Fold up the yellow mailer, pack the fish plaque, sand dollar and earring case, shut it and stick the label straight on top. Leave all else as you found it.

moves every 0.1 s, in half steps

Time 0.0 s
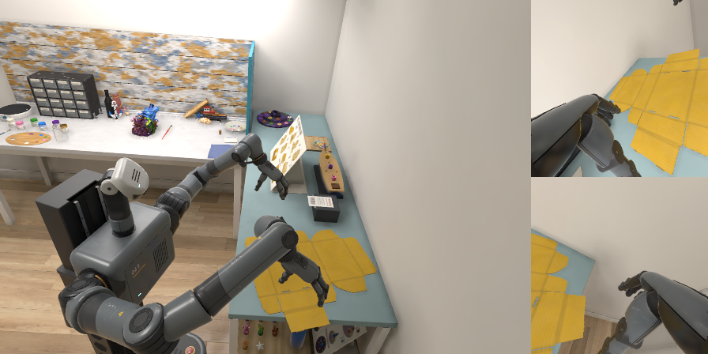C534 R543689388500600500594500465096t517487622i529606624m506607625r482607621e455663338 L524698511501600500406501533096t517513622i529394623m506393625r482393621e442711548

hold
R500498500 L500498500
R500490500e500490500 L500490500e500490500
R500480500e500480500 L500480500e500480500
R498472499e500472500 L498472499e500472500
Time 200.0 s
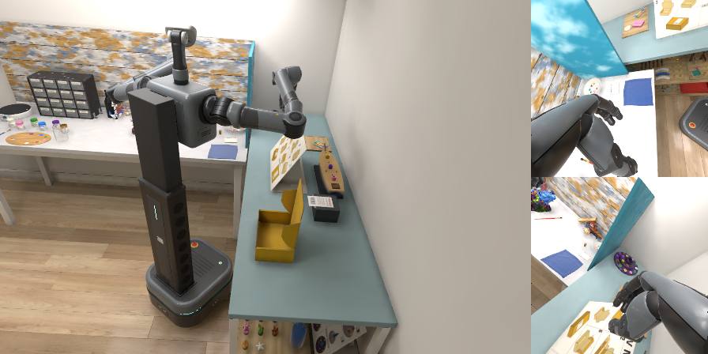C534 R542658647500600491495509599020t517528624i525565625m506565624r486566621e544634541 L395675702470593477427462443070t517497623i527411625m506410625r484410621e322656654

B504500500
B503500500
B502500500
B501500500
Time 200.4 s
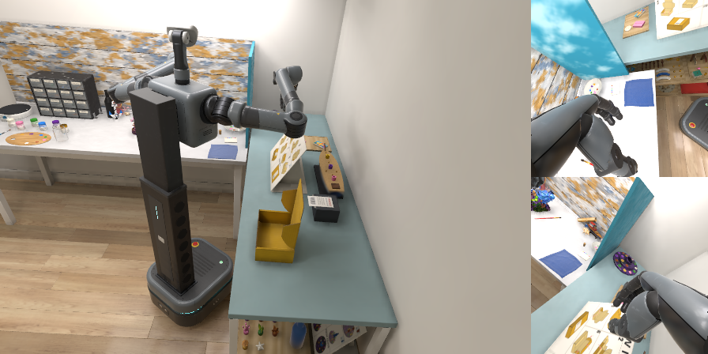C534 R543658648500600491495509599020t517528624i525565625m506565624r486566621e544634542 L396675703470593477426462444070t517497623i527411625m506410625r484410621e323656655

hold
hold
hold
hold
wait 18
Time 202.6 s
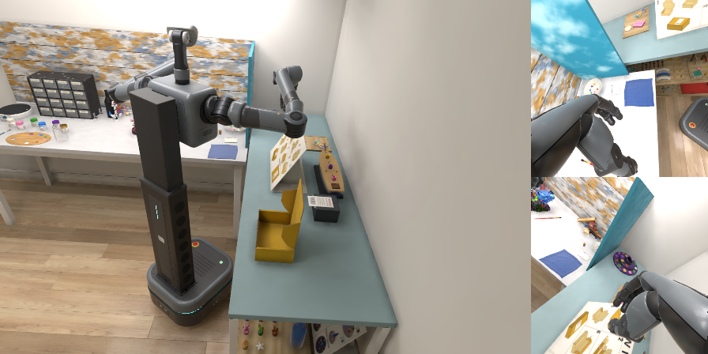C534 R543657648500600491495509600020t517528624i525565625m506565624r486566621e545634542 L396675703470593477426463444070t517497623i527411625m506410625r484410621e323656655

L539488505503492497500e497452524
L577478509505484497500
L591474511505480497500
L594474511505480494500
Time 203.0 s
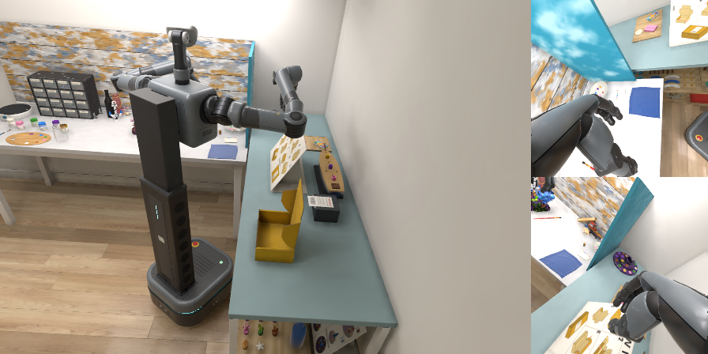C534 R543657648500600491495509600020t517528624i525565625m506565624r486566621e545634542 L412671705475594477433466434070t517497623i527411625m506410625r484410621e326643665

L591474511507482492500e542436558
L584474510507482492500e545446555
L580474509507482492500
L576476511505482494500
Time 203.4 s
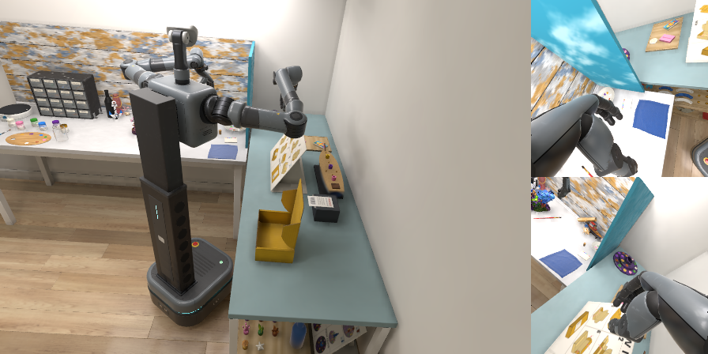C534 R543657648500600491495509600020t517528624i525565625m506565624r486566621e545634542 L431665707481596478441471425070t517497623i527411625m506410625r484410621e336630677

L579476513505482494500
L586476511507482492500
L591474511508482494500
L591472511507480495500
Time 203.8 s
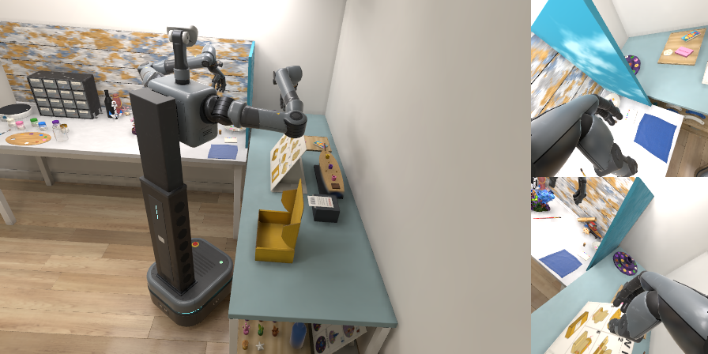C534 R543657648500600491495509599020t517528624i525565625m506565624r486566621e545634542 L450660709488597480451477416070t517497623i527411625m506410625r484410621e353636690

L570478505507486495500
L533490502
L506498500501498498500
hold
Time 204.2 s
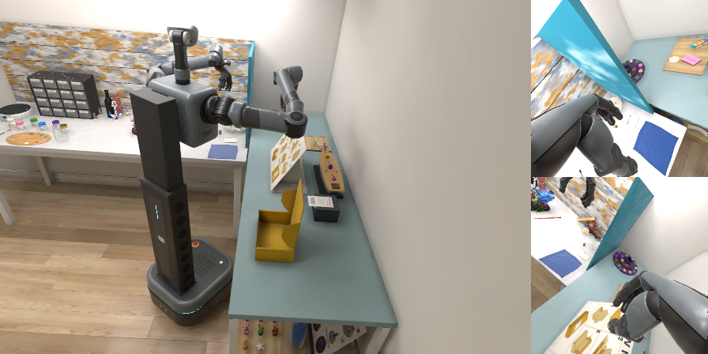C534 R543657648500600491495509600020t517528624i525565625m506565624r486566621e545634542 L457658710490598482455479413070t517497623i527411625m506410625r484410621e364637694

hold
B499500497
B498500488
B496500474
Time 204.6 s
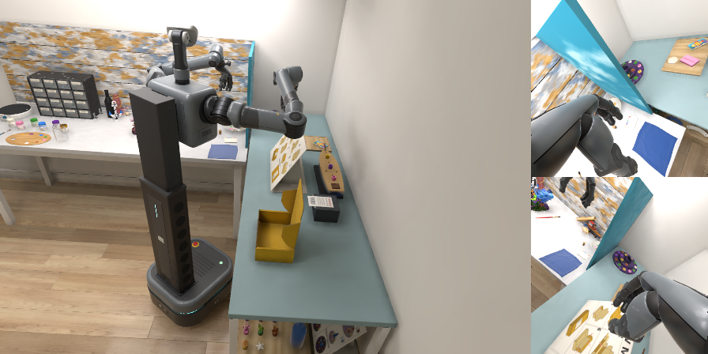C534 R543658646500600491496509600020t517528624i525565625m506565624r486566621e544634541 L458658709490598482454479414070t517497623i527411625m506410625r484410621e365637694

R501498496 L501498496 B494500460
R501498493 B492500448
L502498494 B490501439
R501500496 B489501432
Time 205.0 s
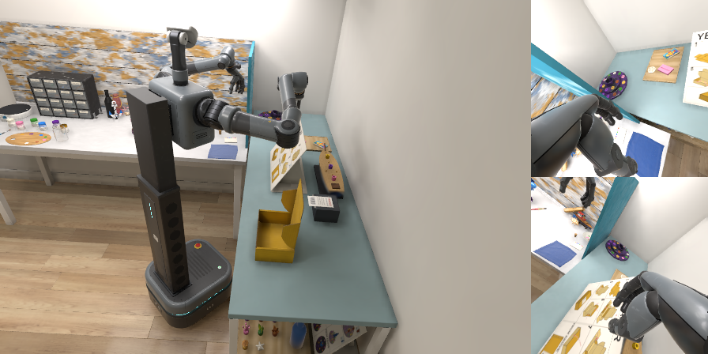C534 R551657620499600491514509599020t517528624i525565625m506565624r486566621e535634520 L478658697487598484440479423070t517497623i527411625m506410625r484410621e381637698

B488501428
B487501426
B487501426
L498498499 B488501429
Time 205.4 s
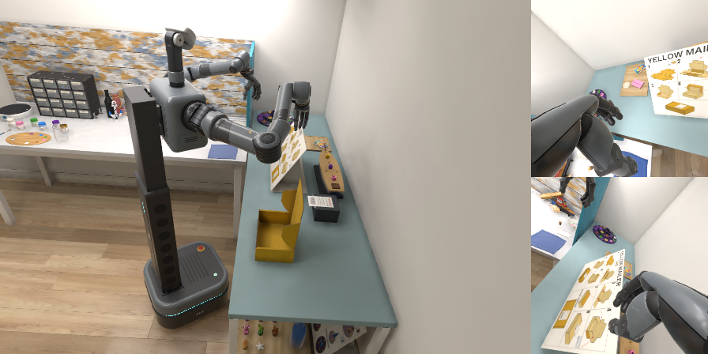C534 R554657584497600492535509593020t517528624i525565625m506565624r486566621e516634490 L500658676484598487424479438070t517497623i527411625m506410625r484410621e406637699

B489501434
B491501442
B492501451
L499502504 B494500463
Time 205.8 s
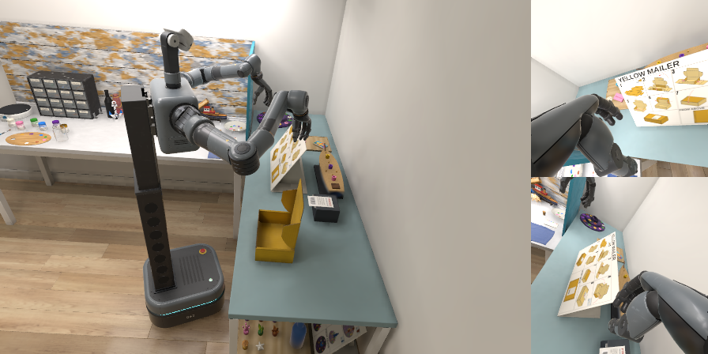C534 R552657560496600493549509586020t517528624i525565625m506565624r486566621e496634470 L513657658482598490416479451070t517497623i527411625m506410625r484410621e426637695

R499500504 B496500475
L499500504 B498500489
R500500506 L498500506 B499500496
B500500495
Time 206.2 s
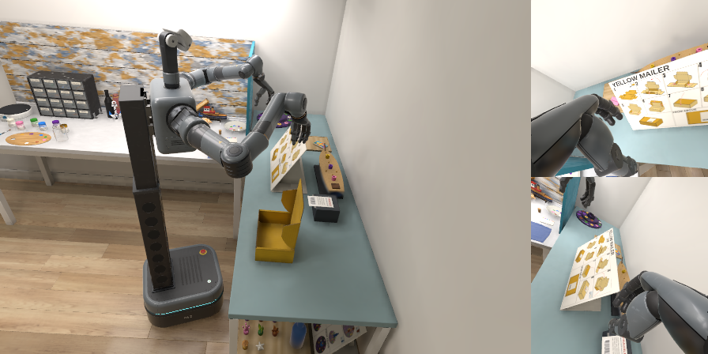C534 R550657553495600493554509584020t517528624i525565625m506565624r486566621e491634466 L516658653482598491413479455070t517497623i527411625m506410625r484410621e430637694

B501500489
L501500498 B501500481
B501500476
R501500496 B501500471
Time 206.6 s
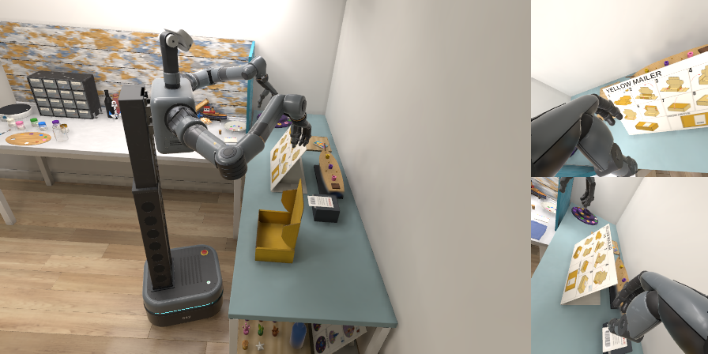C534 R550657545495600493558509581020t517528624i525565625m506565624r486566621e486634462 L521658647481598492411479460070t517497623i527411625m506410625r484410621e437637693

R500500497 L500498497 B501500466
B501500461
L500500500 B501500457
L500500497 B501500453
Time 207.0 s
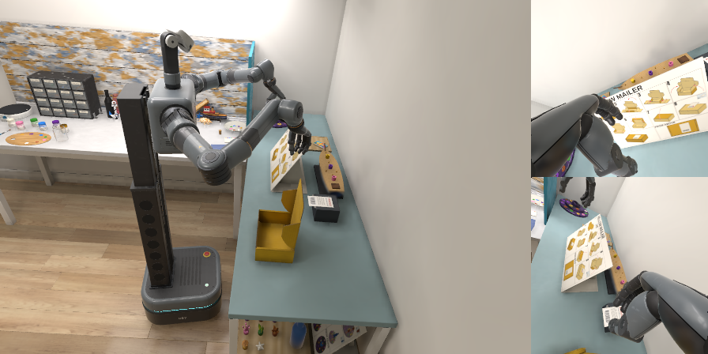C534 R546657527494600494568509573020t517528624i525565625m506565624r486566621e474634453 L531658632480598494407479471070t517497623i527411625m506410625r484410621e452637688

R500500497 B501500448
B502500444
B502500440
L501500498 B502500436
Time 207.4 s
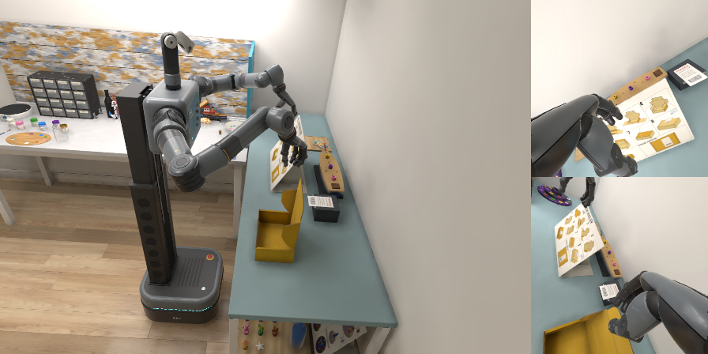C534 R538658503493600495580509560020t517528624i525565625m506565624r486566621e455634444 L541658609479598498403479488070t517497623i527411625m506410625r484410621e472637679

R498500499 B502500432
B502500428
B502500425
B503500423
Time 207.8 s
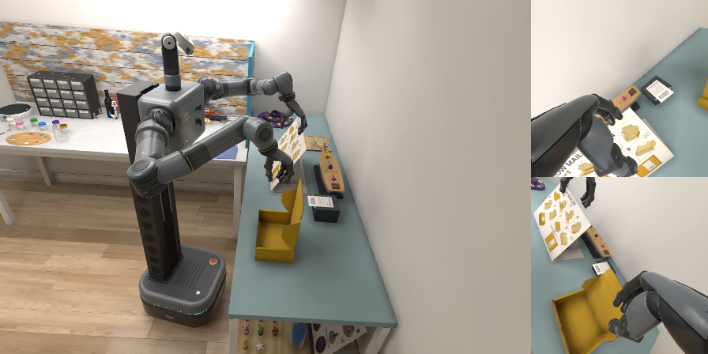C534 R522658475492600497591509541020t517528624i525565625m506565624r486566621e428634436 L548658578479598502403479510070t517497623i527411625m506410625r484410621e496637662

B503500421
B502500418
B502500417
B503500416
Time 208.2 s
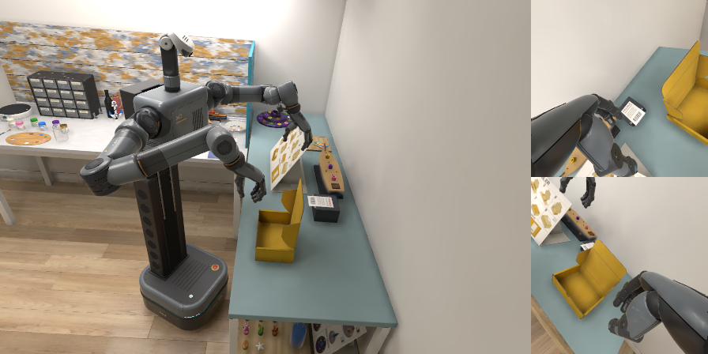C534 R501658453491600498597509521020t517528624i525565625m506565624r486566621e397634434 L549658547480598507407479530070t517497623i527411625m506410625r484410621e518637637

B503500415
B503500413
B502500413
B502500414
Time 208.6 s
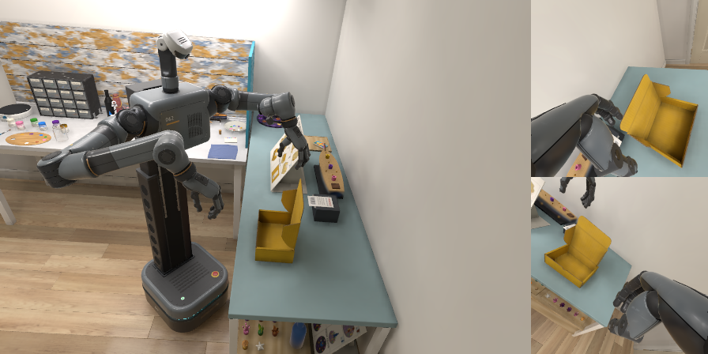C534 R469658432491600501599509495020t517528624i525565625m506565624r486566621e364634441 L540658511483598512418479553070t517497623i527411625m506410625r484410621e533637605

B503500415
B503500415
L500500500 B503500416
B503500418
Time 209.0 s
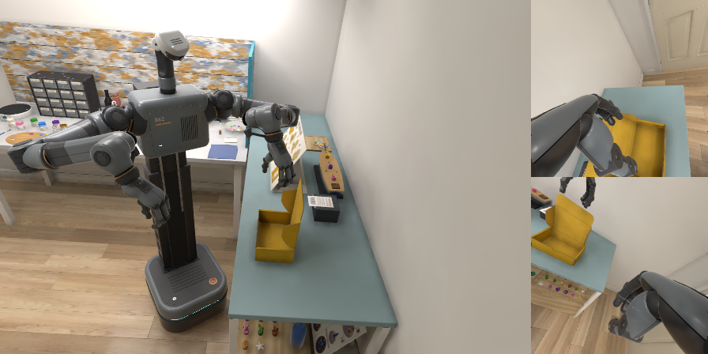C534 R434658420492600503595509470020t517528624i525565625m506565624r486566621e335634456 L522658479486598516434479572070t517497623i527411625m506410625r484410621e540637571

B502500420
B502500422
B502500425
B503500428
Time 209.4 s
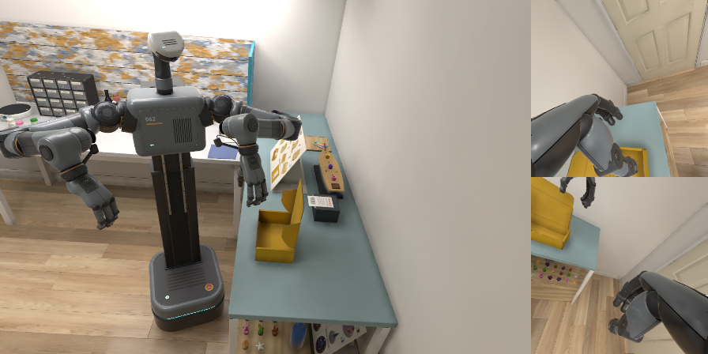C534 R396658418493600505584509446020t517528624i525565625m506565624r486566621e312634476 L496658451491598519456479587070t517497623i527411625m506410625r484410621e539637539

B502500432
B502500435
B502500439
B502500443
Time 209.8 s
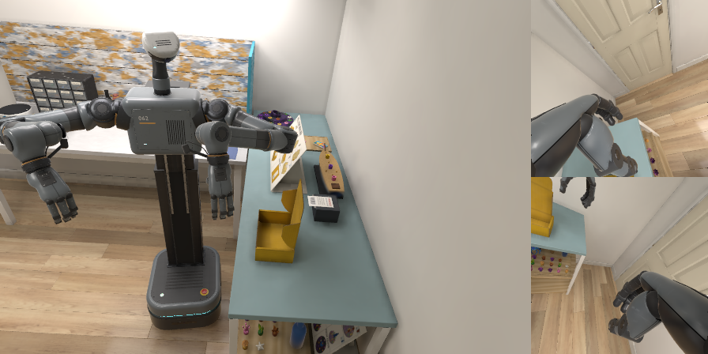C534 R371658422494600506573509432020t517528624i525565625m506565624r486566621e296634496 L476658437494598520471479594070t517497623i527411625m506410625r484410621e532637513

B502500447
L503500503 B502500452
R503500500 B501500456
B501500462
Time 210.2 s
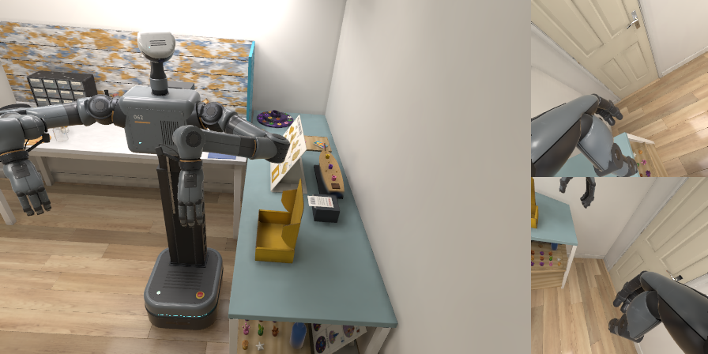C534 R348658429495600507561509421020t517528624i525565625m506565624r486566621e288634514 L454658427498598521487479597070t517497623i527411625m506410625r484410621e523637495

B501500467
R502498501 B501500472
B501500476
B501500482
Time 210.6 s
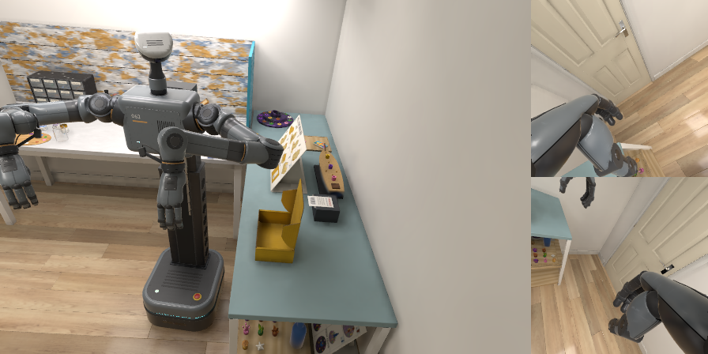C534 R338657435495600507554509416020t517528624i525565625m506565624r486566621e284634524 L443658424499598521495479598070t517497623i527411625m506410625r484410621e517637485

R503500497 L503500500 B501500488
B500500493
B498500500
R502498501 B489500510
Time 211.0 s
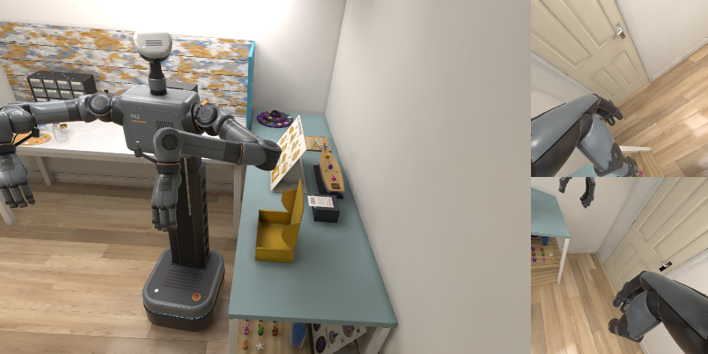C534 R336658436496600508552509415020t517528624i525565625m506565624r486566621e283634527 L441658423500598521497479598070t517497623i527411625m506410625r484410621e515637483

B476500523
L505496510 B463499536
R508492515 B452498547
B445497554
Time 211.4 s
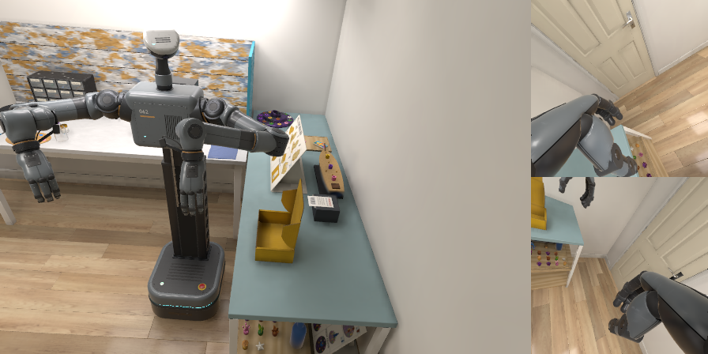C534 R352658446495600507562509422020t517528624i525565625m506565624r486566621e289634530 L458658445497598521486479597070t517497623i527411625m506410625r484410621e523637508

L503496508 B441497555
B441497554
B445497550
B452498543
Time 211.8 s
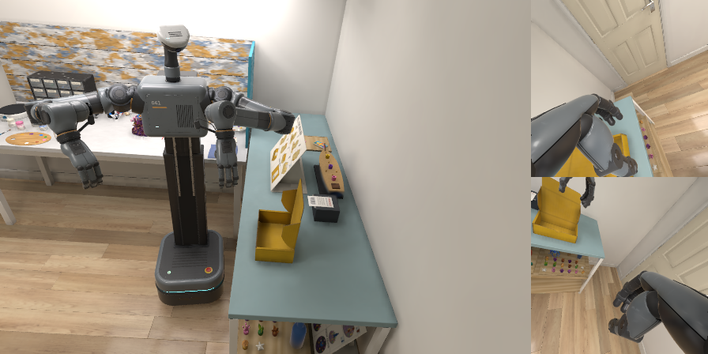C534 R374657464494600506574509433020t517528624i525565625m506565624r486566621e297635536 L479657481494598520470479593070t517497623i527411625m506410625r484410621e533637553

B462498532
B475499520
R498504490 L498504490 B489499509
B499500504
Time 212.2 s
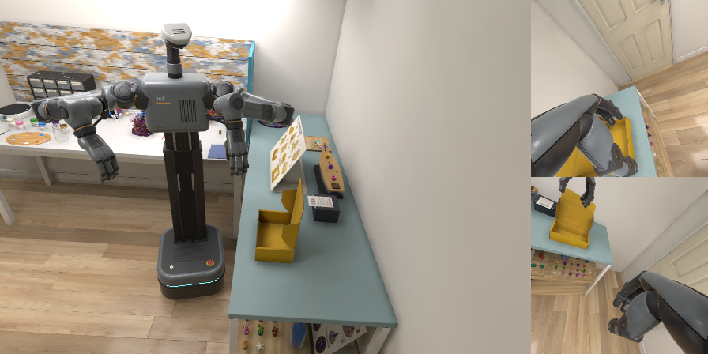C534 R380657472493600505577509437020t517528624i525565625m506565624r486566621e301634539 L484657494493598519465480592070t517497623i527411625m506410625r484410621e534637573

R495506488 B502500511
B502500523
R505498504 B502500535
B502500545
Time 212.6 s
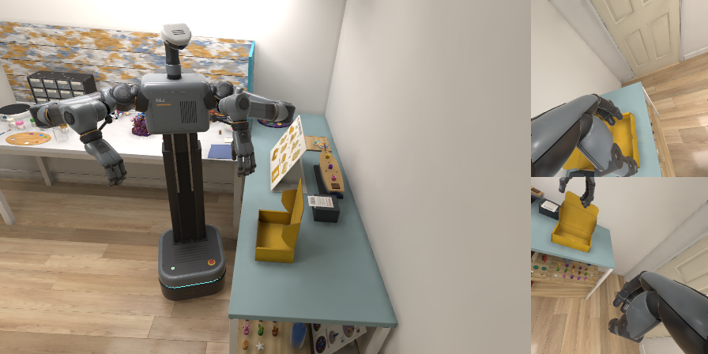C534 R388658467493600505581509441020t517528624i525565625m506565624r486566621e305634533 L490658496492598519460479589070t517497623i527411625m506410625r484410621e536637579

B502500552
R503500500 L503500500 B503500559
L501502498 B504500565
R501500498 B504500570
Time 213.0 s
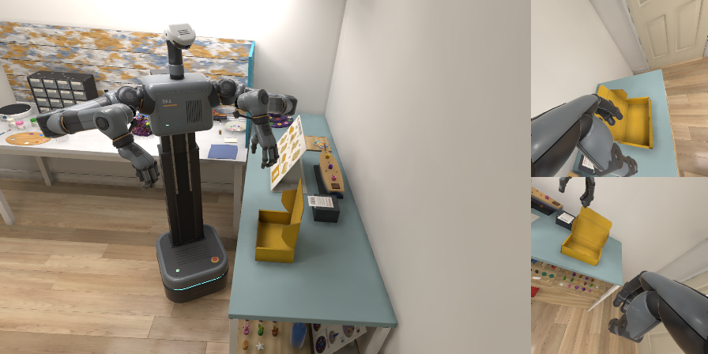C534 R419658465492600504591509459020t517528624i525565625m506565624r486566621e321634514 L513658514488598517443479579070t517497623i527411625m506410625r484410621e541637601

B504500574
L502498504 B504500578
B505500581
B505500581
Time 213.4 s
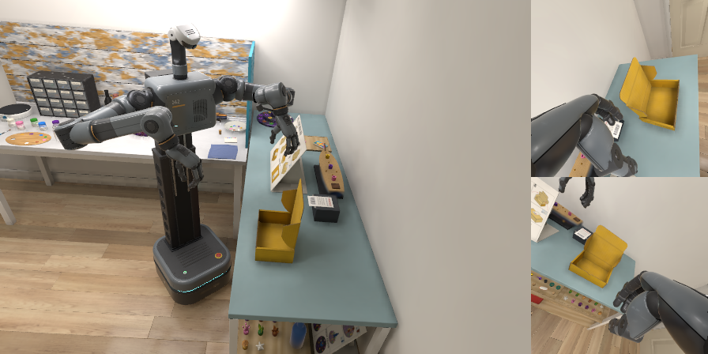C534 R454657470491600502598509481020t517528624i525565625m506565624r486566621e347635495 L534658540484598514426479564070t517497623i527411625m506410625r484410621e540637630

B504500580
B504500577
B504500574
B504500569
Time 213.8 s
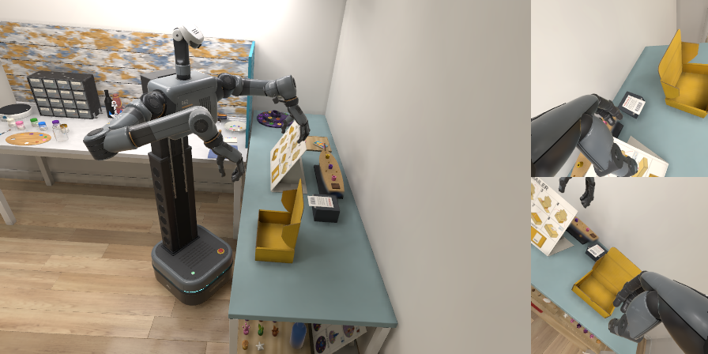C534 R486657482491600500600509504020t517528624i525565625m506565624r486566621e377635481 L548658568482598510413479545070t517497623i527411625m506410625r484410621e533637658

B504500564
R498500499 B503500556
B503500549
B502500540
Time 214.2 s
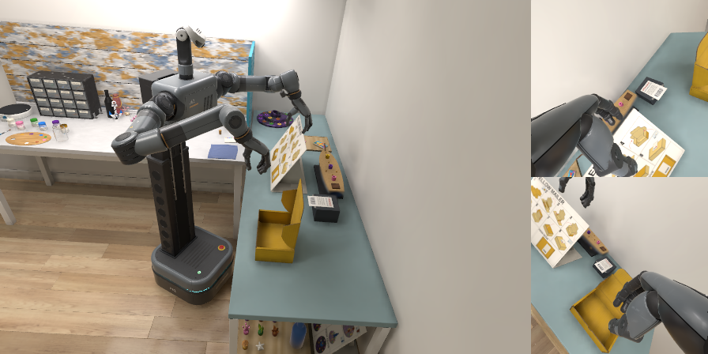C534 R507657495491600498597509521020t517528624i525565625m506565624r486566621e401635476 L554658591480598506407479530070t517497623i527411625m506410625r484410621e524637678

B502500530
R497500497 L497500497 B501500520
R497500497 L498500496 B501500510
R497500497
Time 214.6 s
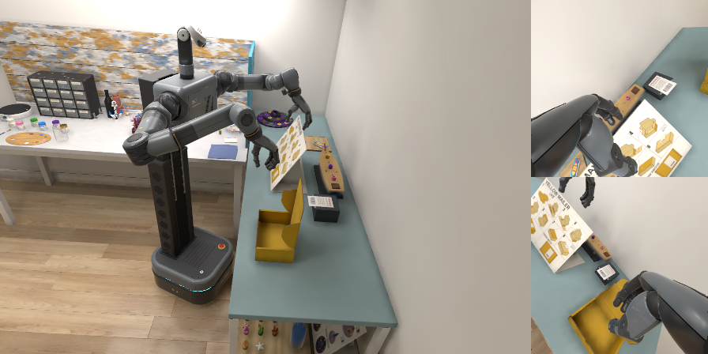C534 R513657500491600498596509526020t517528624i525565625m506565624r486566621e411634476 L555658598480598505405479525070t517497623i527411625m506410625r484410621e519637685

R497500497
hold
hold
hold
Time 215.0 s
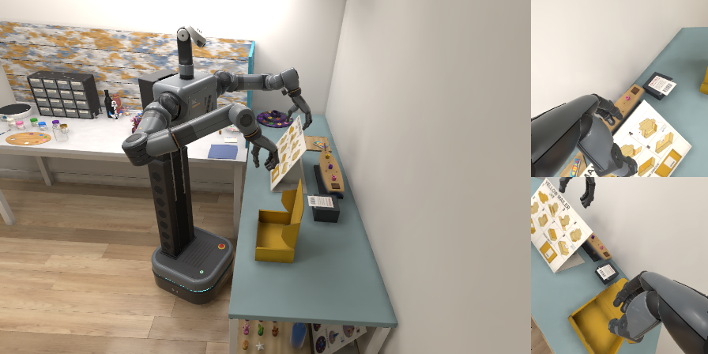C534 R513657500492600498596509526020t517528624i525565625m506565624r486566621e410634476 L555658597480598506405479525070t517497623i527411625m506410625r484410621e519637685

L533502532500494497500t500498500i500501500m500501500r500501500
L566504561498486496500
L579506574498482496500
L579506577500484494500
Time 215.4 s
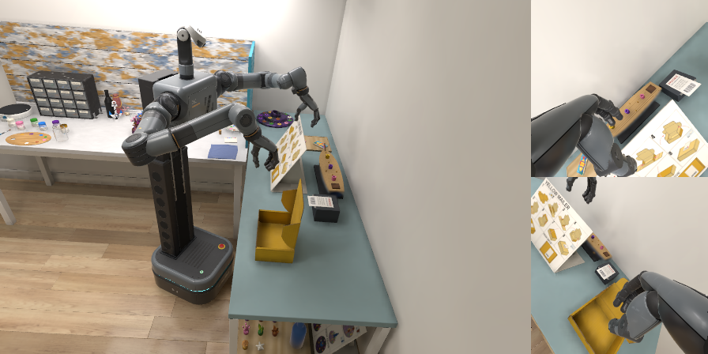C534 R513657500492600498596509526020t517528624i525565625m506565624r486566621e410634476 L569659610482598503403482516067t517495623i527411625m506411625r484411621e516636690

L579506574500484494500
L578506571500484494500
L576506572500484494500
L574506573500482494500
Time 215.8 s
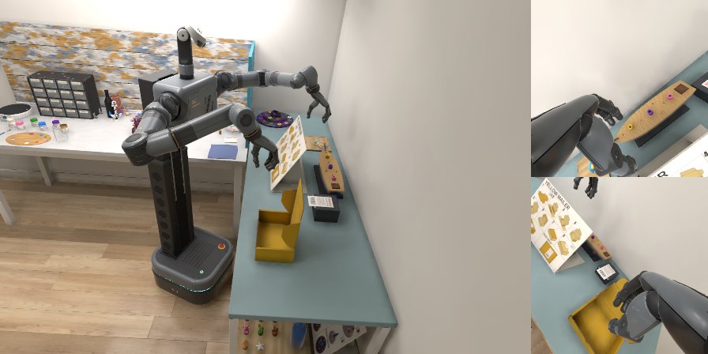C534 R513657500492600498596509526020t517528624i525565625m506565624r486566621e410634476 L586660626485599501401485504067t517495623i527411625m506411625r484411621e513635694

L572510576500482494500e491494511
L568514581501484493500e489492512
L561518585501484493500
L553522589501484493500
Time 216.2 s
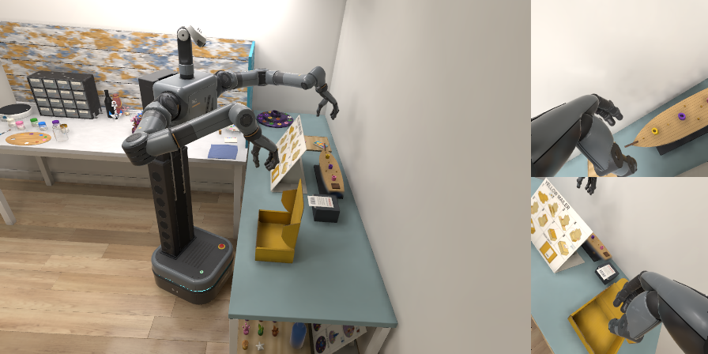C534 R513657500492600498596509526020t517528624i525565625m506565624r486566621e410634476 L601664644489599499401489491067t517495623i527411625m506411625r484411621e511634697

L544528592501484493500
L537530594502484494500
L529534594502484494500
L523538595501486493500
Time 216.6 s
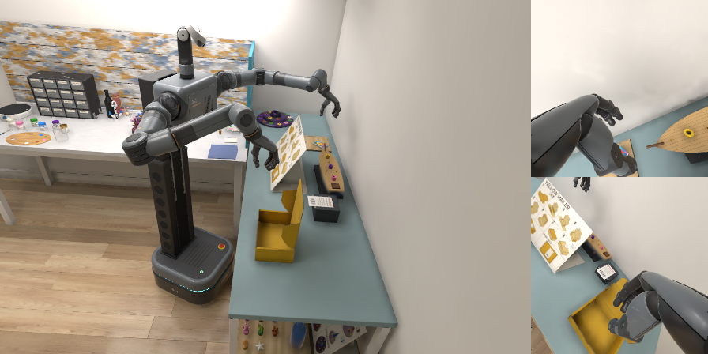C534 R513657500491600498596509526020t517528624i525565625m506565624r486566621e410634476 L609671665493600499402493480067t517495623i527411625m506411625r484411621e507634700

L519540597500486494500
L516540597501486496500e480496517
L515542595502486494500e481496515
L514548590501486493500
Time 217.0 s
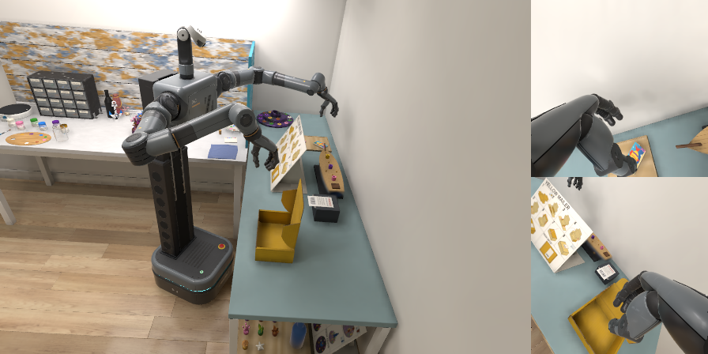C534 R513657500492600498596509526020t517528624i525565625m506565624r486566621e410634476 L613679684497600499404497471067t517495623i527411625m506411625r484411621e503634704

L512558583500486494500
L509566572497486495500
L504574556495488493500
L500578543494490495500
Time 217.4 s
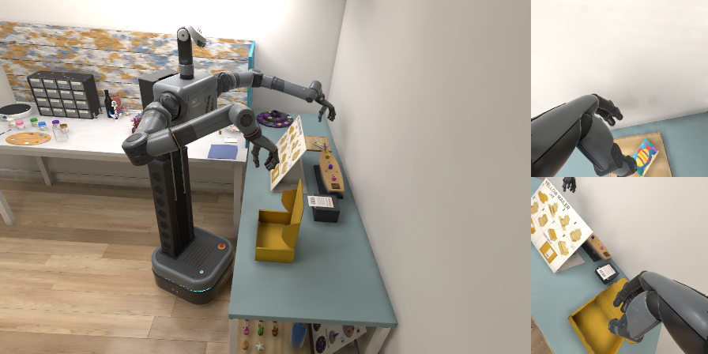C534 R513657500492600498596509526020t517528624i525565625m506565624r486566621e410634476 L615693699501600496408499462067t517495623i527411625m506411625r484411621e501639705

L496580531494490495500
L496584523494490495500
L494586519493492496500
L494580519493492496500
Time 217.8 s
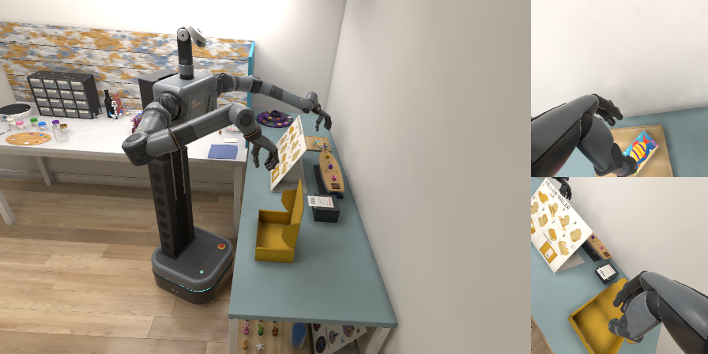C534 R513657500492600498596509526020t517528624i525565625m506565624r486566621e410634476 L614712705504600491410500456067t517495623i527411625m506411625r484411621e500648704

L496548510
L497516503
hold
L498498499
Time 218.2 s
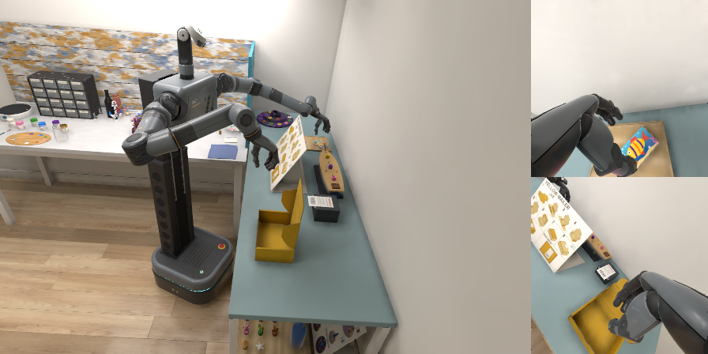C534 R513657500491600498596509526020t517528624i525565625m506565624r486566621e410634476 L614718706505599489411500454067t517495623i527411625m506411625r484411621e500651703

hold
hold
L503500500
hold
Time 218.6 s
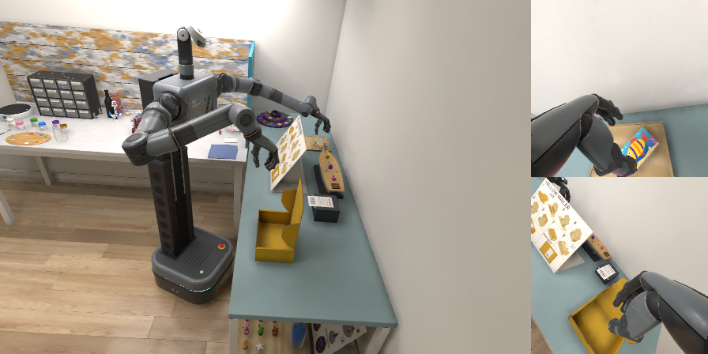C534 R513657500491600498596509526020t517528624i525565625m506565624r486566621e410634476 L614718706506599490411500454067t517495623i527411625m506411625r484411621e500651703

hold
hold
L499516504500504497500t500504500i500496500m500496500r500496500
L499536510500506497500
L498544511501506496500
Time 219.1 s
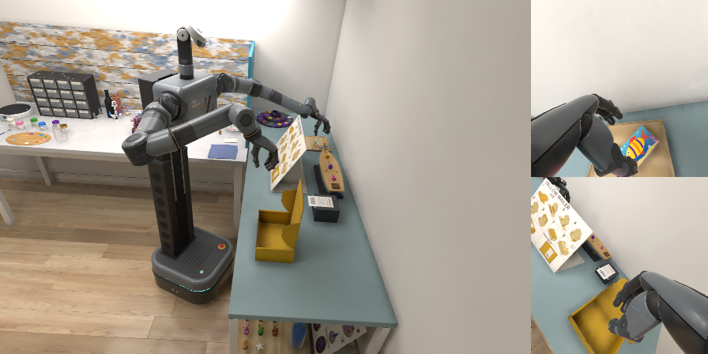C534 R513657500492600498596509526020t517528624i525565625m506565624r486566621e410634476 L614720707506599490410501456071t517497623i528409625m506409625r483409621e500653702

L501542508501506496500
L499544507501504498500
L499542504501502498500e508516485
L499540502
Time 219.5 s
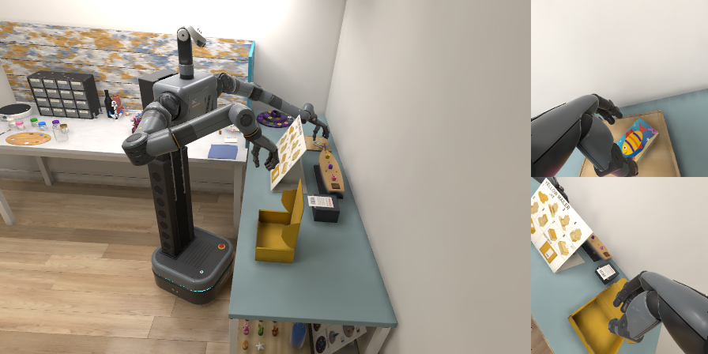C534 R513657500492600498596509526020t517528624i525565625m506565624r486566621e410634476 L614730708507599490409503459074t517498623i528408625m506407625r483407621e501658700

L500534500
L500534500
L500528500
L500516500
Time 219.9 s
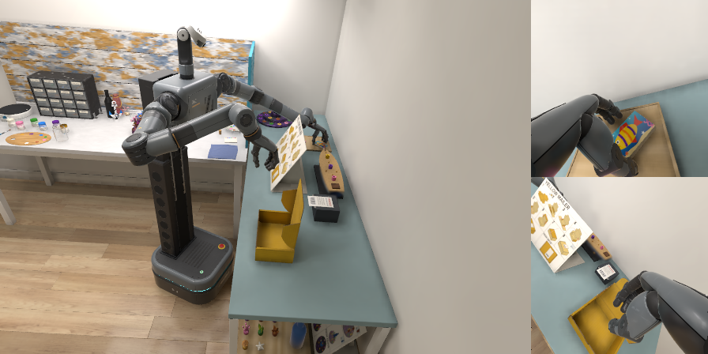C534 R513657500491600498596509526020t517528624i525565625m506565624r486566621e410634476 L614739708508599490409503459075t517499623i528408625m506407625r483407621e503661696

hold
hold
hold
hold
L500506500
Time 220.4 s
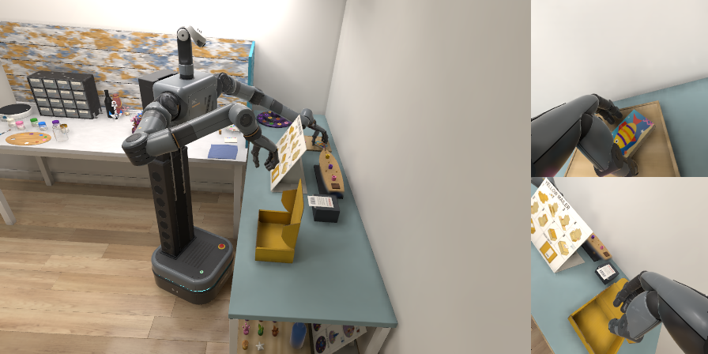C534 R513657500491600498596509526020t517528624i525565625m506565624r486566621e410634476 L614739708508599490409503459075t517499623i528408625m506407625r483407621e503662695

L500510500
hold
hold
hold
L500506500t500495500i500503500m500503500r500503500
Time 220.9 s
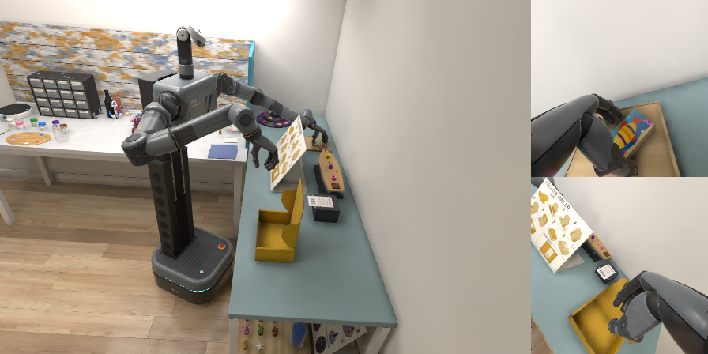C534 R513657500492600498596509526020t517528624i525565625m506565624r486566621e410634476 L614740709508599491409504459074t517499623i528408625m506407624r483407621e503662695

L498502499t500493500i500505500m500505500r500505500
Lt500493500i500505500
Lt500493500i500505500m500505500r500505500
Lt500494500i500505500m500505500r500505500
